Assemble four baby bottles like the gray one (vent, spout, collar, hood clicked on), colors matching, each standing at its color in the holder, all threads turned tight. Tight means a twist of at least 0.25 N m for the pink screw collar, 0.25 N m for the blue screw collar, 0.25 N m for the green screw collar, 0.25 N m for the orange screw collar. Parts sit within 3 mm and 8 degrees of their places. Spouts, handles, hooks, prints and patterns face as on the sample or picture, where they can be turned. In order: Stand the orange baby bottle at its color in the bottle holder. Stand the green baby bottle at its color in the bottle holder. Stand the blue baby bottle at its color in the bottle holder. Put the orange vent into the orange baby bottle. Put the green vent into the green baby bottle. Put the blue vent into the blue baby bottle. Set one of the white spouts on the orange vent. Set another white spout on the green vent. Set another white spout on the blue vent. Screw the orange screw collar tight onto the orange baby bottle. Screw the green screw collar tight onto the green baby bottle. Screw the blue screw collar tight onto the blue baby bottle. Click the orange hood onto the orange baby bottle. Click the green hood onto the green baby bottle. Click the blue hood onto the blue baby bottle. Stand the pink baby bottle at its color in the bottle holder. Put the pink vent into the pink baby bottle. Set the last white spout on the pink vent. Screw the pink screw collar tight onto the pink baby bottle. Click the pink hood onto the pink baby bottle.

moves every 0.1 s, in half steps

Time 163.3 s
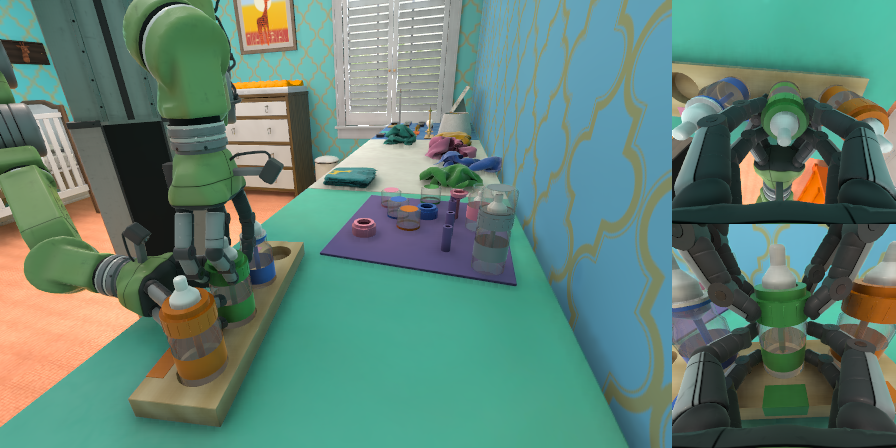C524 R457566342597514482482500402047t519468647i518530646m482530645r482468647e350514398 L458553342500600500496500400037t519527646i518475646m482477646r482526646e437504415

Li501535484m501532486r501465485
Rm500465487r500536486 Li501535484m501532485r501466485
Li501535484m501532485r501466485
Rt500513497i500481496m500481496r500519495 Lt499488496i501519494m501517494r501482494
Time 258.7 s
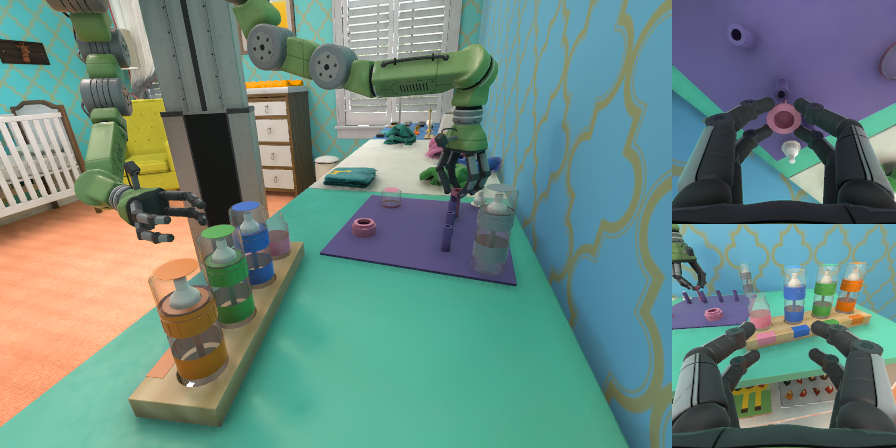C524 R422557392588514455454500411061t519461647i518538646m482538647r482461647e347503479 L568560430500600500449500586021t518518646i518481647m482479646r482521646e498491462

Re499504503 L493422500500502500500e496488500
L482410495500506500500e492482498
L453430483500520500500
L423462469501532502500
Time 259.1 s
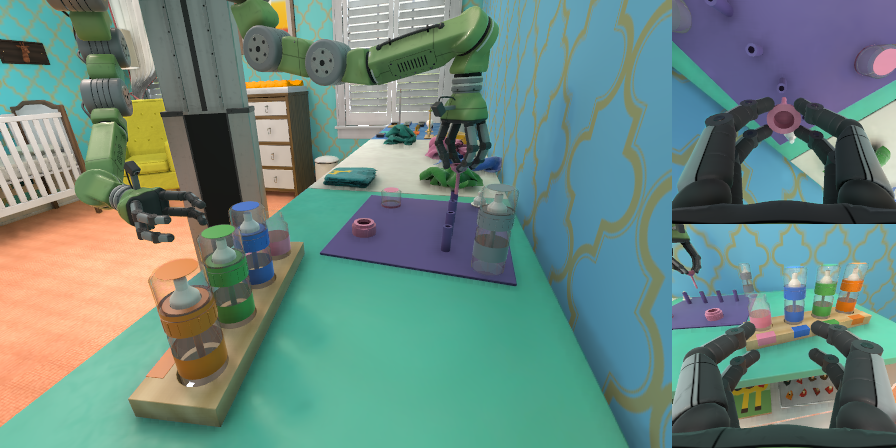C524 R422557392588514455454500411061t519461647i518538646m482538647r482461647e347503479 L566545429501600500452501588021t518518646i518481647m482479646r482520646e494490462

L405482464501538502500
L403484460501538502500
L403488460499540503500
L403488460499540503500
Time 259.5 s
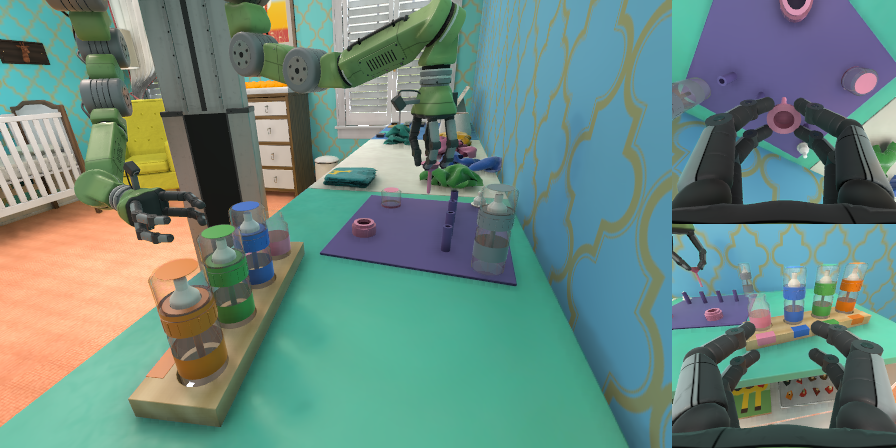C524 R422557392588514455454500411061t519461647i518538646m482538647r482461647e347503479 L545541420501600500481500598021t519518646i518481647m482479646r482520646e481493462

L404488462501540502500
L403486460500540500500
L403486460499538503500
L403486460499538503500
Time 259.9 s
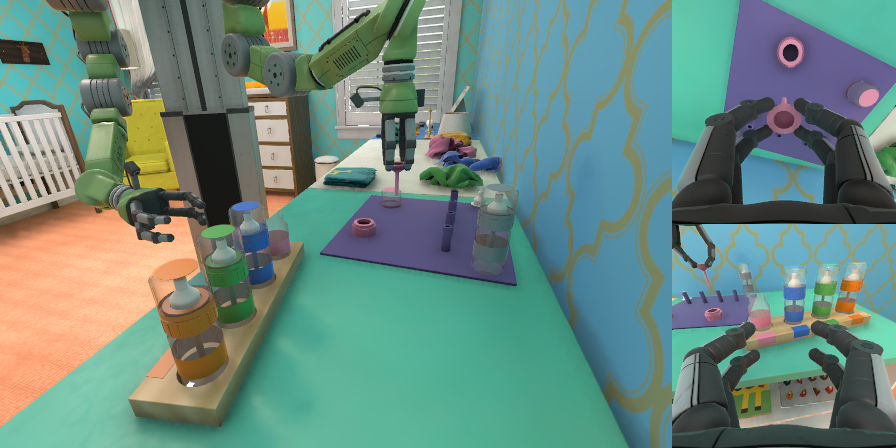C524 R422557392588514455454500411061t519461647i518538646m482538647r482461647e347503479 L525538412501600500508500600021t518518646i518481647m482479646r482520646e470494463

L404488462501540502500e459504503
L403488460501540502500e461504502
L403486460499540503500e467498500
Re501500497 L403486460499540503500e467488500
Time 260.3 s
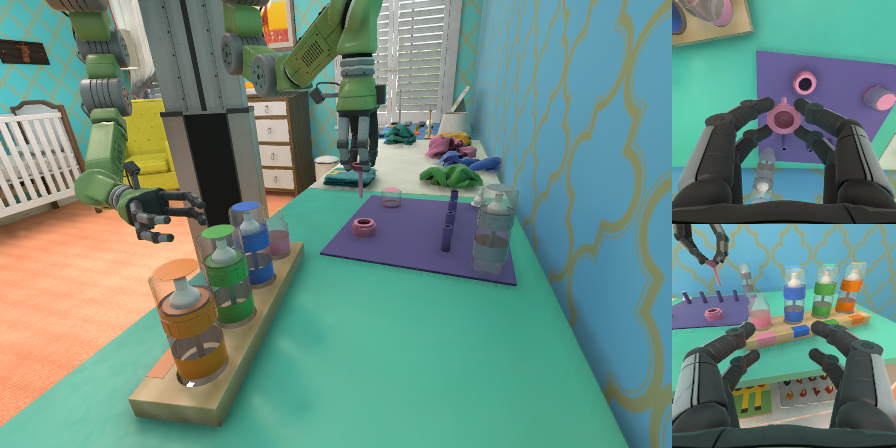C524 R422557392588514455454500411061t519461647i518538646m482538647r482461647e347503479 L505536403501600500536500593021t518518646i518481647m482479646r482520646e462495463

L404488462500538500500
L404488462500538500500
L404486462499540503500
L406486461499540503500
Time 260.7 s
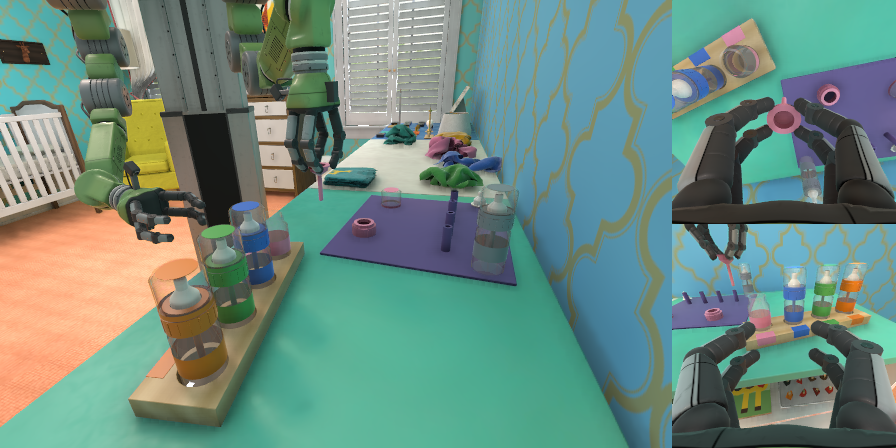C524 R422557392588514455454500411061t519461647i518538646m482538647r482461647e347503479 L486533395501600500560500580021t518518646i518481647m482479646r482520646e455493463

L410490463499538503500
L417492468500534500500
L433492474500526500500
L455494482498518501500
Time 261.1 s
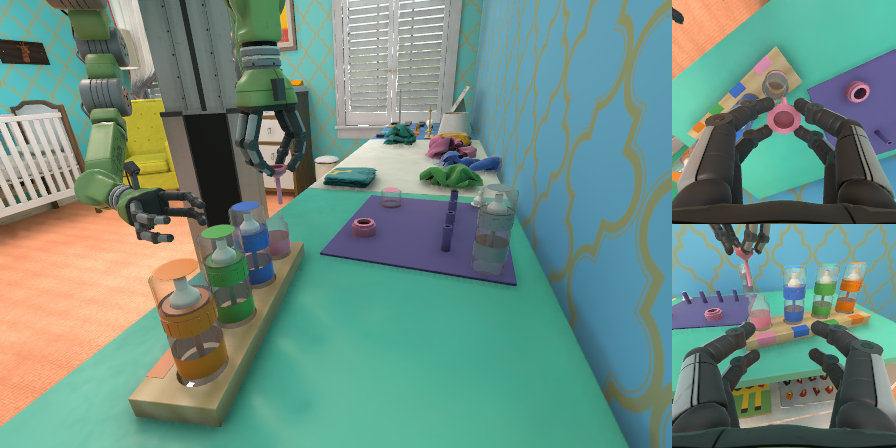C524 R422557392588514455454500411061t519461647i518538646m482538647r482461647e347503479 L469531388501600500578499563021t518518646i518481647m482479646r482520646e451491460

L478498493
L493500500
hold
hold
hold
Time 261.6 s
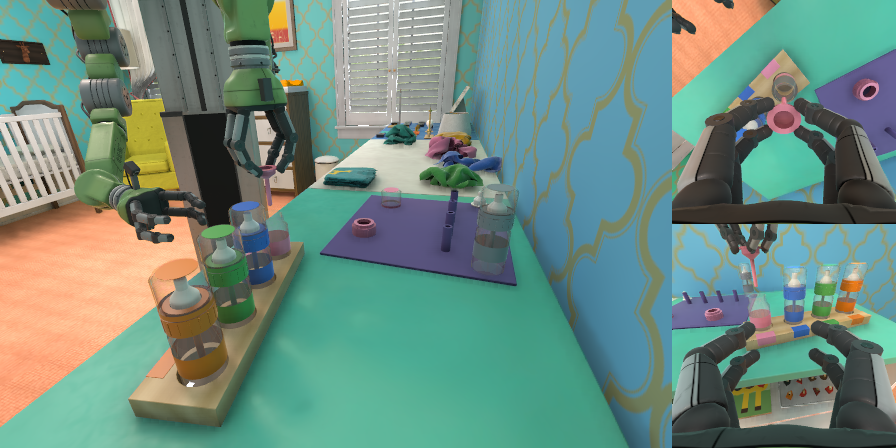C524 R422557392588514455454500411061t519461647i518538646m482538647r482461647e347503479 L466531387500600499580500560021t518518646i518481647m482479646r482520646e451491459

hold
hold
hold
hold
L499498503500502500500
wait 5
L501498502
hold
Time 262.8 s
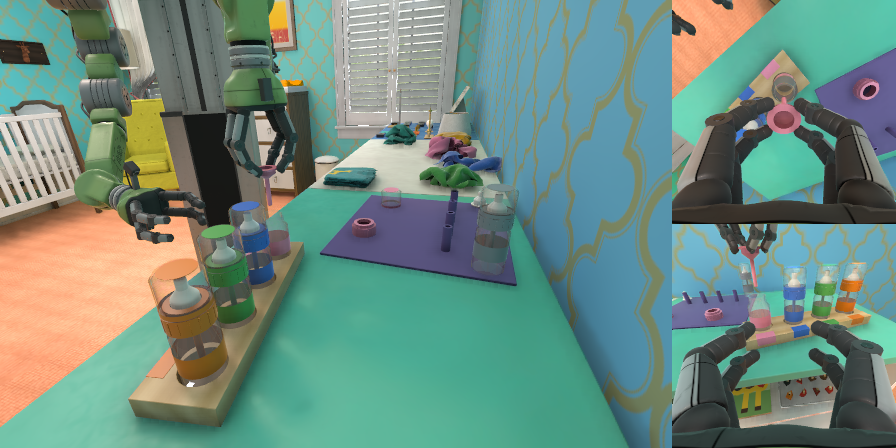C524 R422557392588514455454500411061t519461647i518538646m482538647r482461647e347503479 L466531387500600499581500559021t518518646i518481647m482479646r482520646e451491459

hold
hold
L499504503
L499512506
L499526506
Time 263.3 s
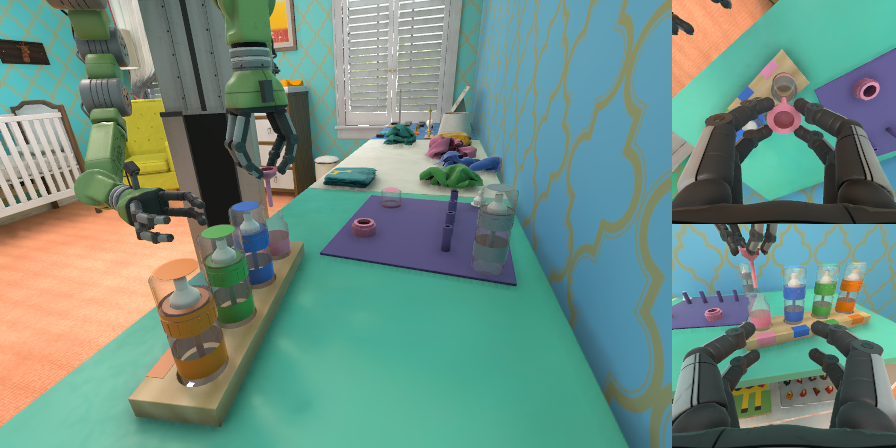C524 R422557392588514455454500411061t519461647i518538646m482538647r482461647e347503479 L466532387500600499581500559021t518518646i518481647m482479646r482520646e451492460

L498538504
L499546503499500498500
L501550502
L500548500
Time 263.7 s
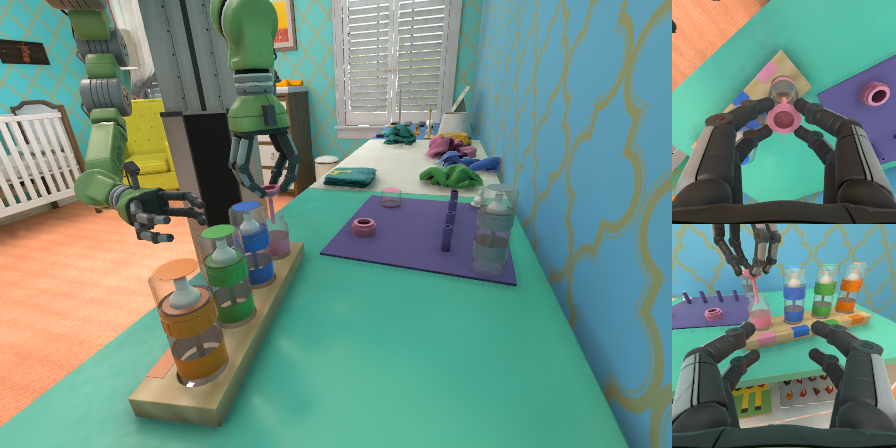C524 R422557392588514455454500411061t519461647i518538646m482538647r482461647e347503479 L466542387501600499581500559021t518518646i518481647m482479646r482520646e450497461

L498542501
L497534502
L499522503
L499514503
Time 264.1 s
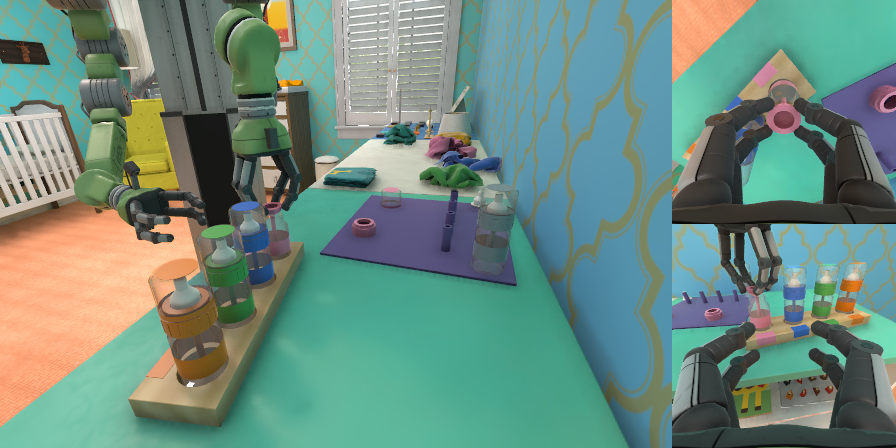C524 R422557392588514455454500411061t519461647i518538646m482538647r482461647e347503479 L466549387501600499581500559021t518518646i518481647m482479646r482520646e450501462

L499510503m500501500r500499500
L498506501t500499500i500501500
Lt500501500i500499500m500499500r500501500
Lt500502500i500498500m500499500r500501500
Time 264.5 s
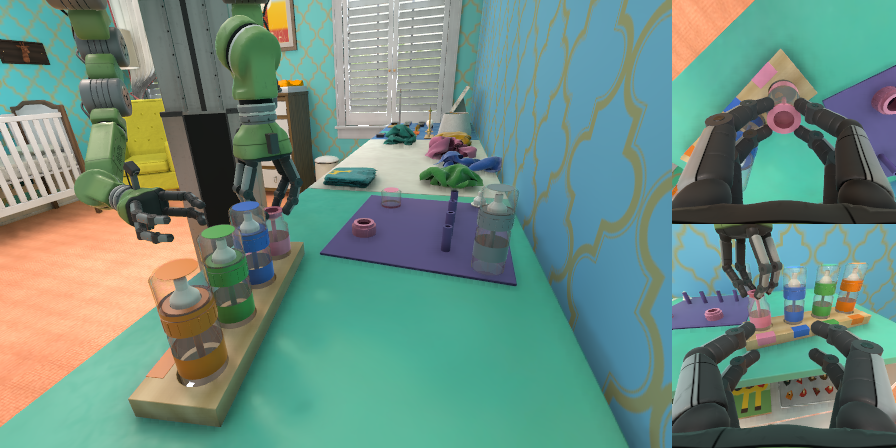C524 R422557392588514455454500411061t519461647i518538646m482538647r482461647e347503479 L466551387501600499581500559022t519518647i518481647m482478647r482521647e450502462

Lt500502500i500498500m500498500r500502500
Lt500503500i500497500m500497500r500503500
Lt500507500i500493500m500494500r500506500
Lt500507500r500505500
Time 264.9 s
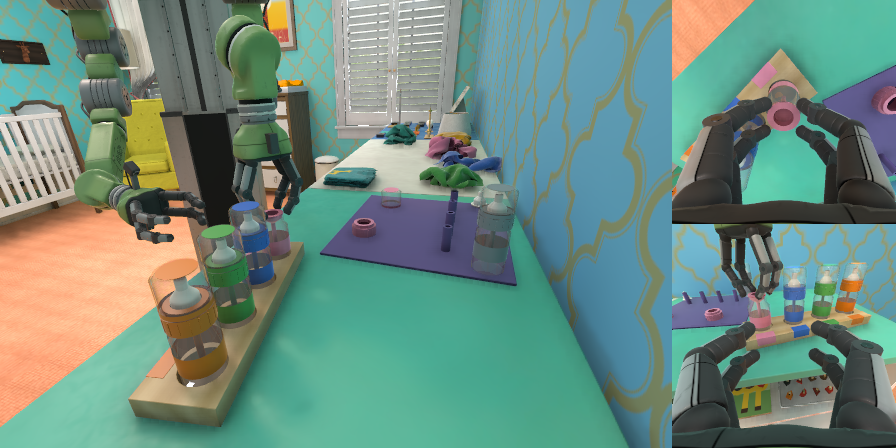C524 R422557392588514455454500411061t519461647i518538646m482538647r482461647e347503479 L466551387501600499581500559027t519521647i518479647m482476647r482523647e450502462

Lm500498500
hold
hold
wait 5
R498482501 L501476502
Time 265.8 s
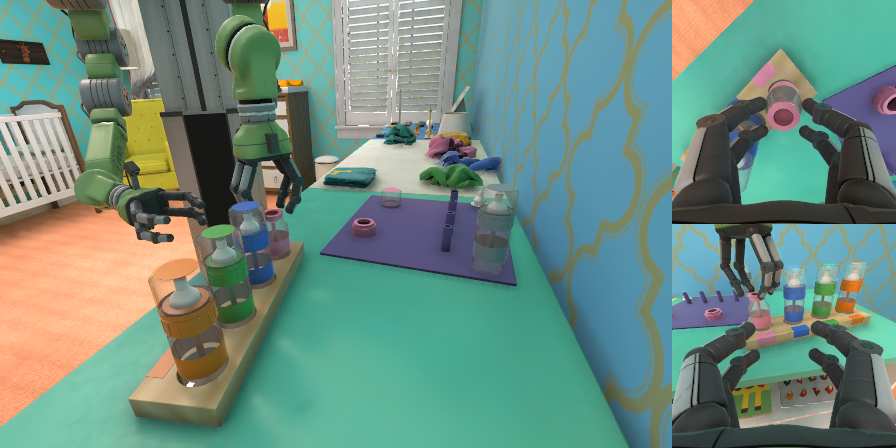C524 R422557392588514455454500411061t519461647i518538646m482538647r482461647e347503479 L466551387501600499581500559039t519527647i518473647m482473647r482527647e450502462

R498464501 L506454506500498500500t500497500i500503500m500503500r500497500
R501450502 L528440518500492500500t500495500i500505500m500505500r500495500
R501446502 L553444530500486500500t500498500i500502500m500502500r500498500
R499452503 L578460540500480500500t500498499i500503499m500503499r500497499
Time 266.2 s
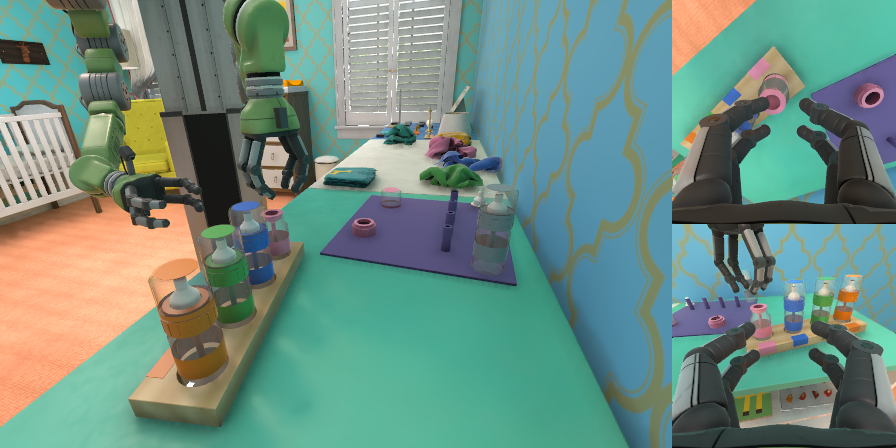C524 R422548392588514455454500411061t519461647i518538646m482538647r482461647e346499482 L472541390501600499577500563032t519524647i518476647m482476647r482524647e452497463

R498464501 L593484547501476502500t500498500i500502500m500502500r500498500
R500480500 L598496548503474501500i500503500r500497500
L598496548502474499500i500502500r500498500
L596494550501474497500i500501500r500499500
